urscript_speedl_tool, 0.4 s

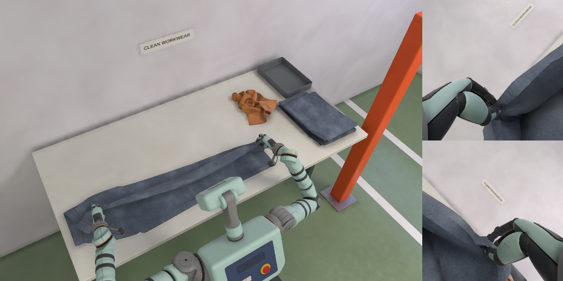R 286 1441 1267, -38 76 53, -44 -65 62, 0, tips 14 37 102, 22 47 105, 3 47 104. L -456 1456 862, -29 76 59, 33 65 -68, 0, tips 13 -37 102, 15 -51 105, 3 -49 104. Base. Camera 1554, 2 75 66, 100 -3 0

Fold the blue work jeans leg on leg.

speedl(in_tool([0.003, -0.080, 0.015, -0.18, 0.07, -0.05]), a=5) # right
rq_move(255) # right
set_thumb([0.000, 0.000, 0.000]) # right
set_index([0.000, 0.000, 0.000]) # right
set_middle([0.000, 0.000, 0.000]) # right
speedl(in_tool([0.002, 0.055, 0.017, 0.19, 0.07, 0.09]), a=5) # left
rq_move(255) # left
set_thumb([0.000, 0.000, 0.000]) # left
set_index([0.000, 0.000, 0.000]) # left
set_middle([0.000, 0.000, 0.000]) # left
set_base([0.000, 0.000, 0.000])
